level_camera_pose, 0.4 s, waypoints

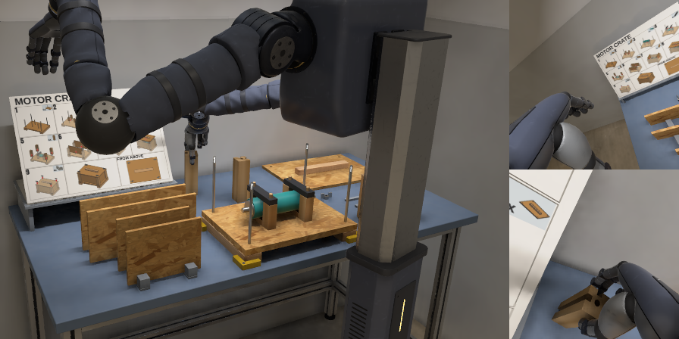R -176 613 1739, 0 100 0, -19 0 98, 38, tips 15 17 125, 24 71 126, 6 70 126, -10 40 66, -22 39 59. L -385 243 1180, 0 100 0, 69 0 -72, 96, tips 15 12 123, 21 -106 124, 4 -106 125, -13 -107 122, -28 -104 102. Base. Camera 737, 2 35 94, 100 -4 0
R456653685500600500481500598038t500500500i500500500m500500500r500500500l500500500 L404561545500600500569500428096t500500500i500500500m500500500r500500500l500500500 B500500500

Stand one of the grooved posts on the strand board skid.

R456653685500600500480500598021t501515497i499493499m500492498r500500498l501500499
